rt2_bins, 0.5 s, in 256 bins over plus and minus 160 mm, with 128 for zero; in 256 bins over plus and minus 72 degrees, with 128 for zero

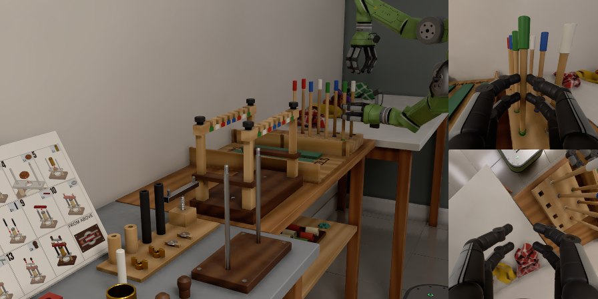R 503 -349 1037, 1 3 -100, 56 83 4, 33, tips 18 -25 147, 18 25 147, -18 24 146, -18 -25 147. L 486 -110 919, 97 -25 0, -25 -97 -1, 6, tips 19 11 146, 18 -12 146, -18 -11 146, -18 11 146. Base. Camera -85 1771 1301, 48 -84 -26, -87 -49 -2

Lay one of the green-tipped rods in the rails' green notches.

0 128 128 128 128 128 128 189 128 128 128 128 128 128 128 128 128 128 128 128 128 129 156 128 128 128 255 128 128 128 128 128 128 128 128 128 128 128 128 128 128 128
